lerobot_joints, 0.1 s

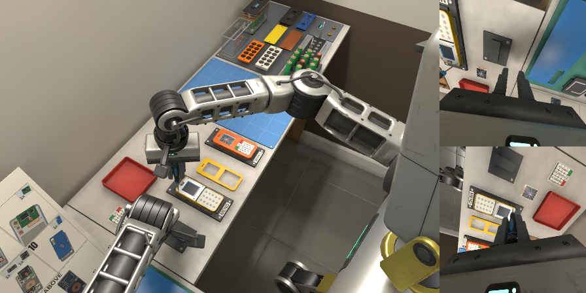R joints 95 0 -86 62 -87 95 -74, 498 41 107, 0 1 -100, 69 72 1, 16. L joints 115 48 -118 117 91 -66 80, 427 177 61, 20 -7 -98, -22 97 -11, 20. Torso joints 304. Base. Camera 160 307 759, 38 -48 -79, -76 -65 3
{"right_j1.pos": 95.0, "right_j2.pos": 0.3, "right_j3.pos": -86.1, "right_j4.pos": 62.0, "right_j5.pos": -87.2, "right_j6.pos": 95.4, "right_j7.pos": -74.1, "right_grip.pos": 14, "left_j1.pos": 114.6, "left_j2.pos": 48.2, "left_j3.pos": -118.0, "left_j4.pos": 117.3, "left_j5.pos": 91.4, "left_j6.pos": -66.4, "left_j7.pos": 79.9, "left_grip.pos": 19, "t1.pos": 303.5, "forward.pos": 0.0, "left.pos": 0.0, "turn_left.pos": 0.0}

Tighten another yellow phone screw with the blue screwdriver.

{"right_j1.pos": 94.7, "right_j2.pos": -0.1, "right_j3.pos": -86.9, "right_j4.pos": 61.0, "right_j5.pos": -87.0, "right_j6.pos": 95.0, "right_j7.pos": -44.7, "right_grip.pos": 0, "left_j1.pos": 114.6, "left_j2.pos": 48.2, "left_j3.pos": -118.0, "left_j4.pos": 117.1, "left_j5.pos": 91.6, "left_j6.pos": -66.5, "left_j7.pos": 79.7, "left_grip.pos": 19, "t1.pos": 303.1, "forward.pos": -0.1, "left.pos": 0.0, "turn_left.pos": 0.0}
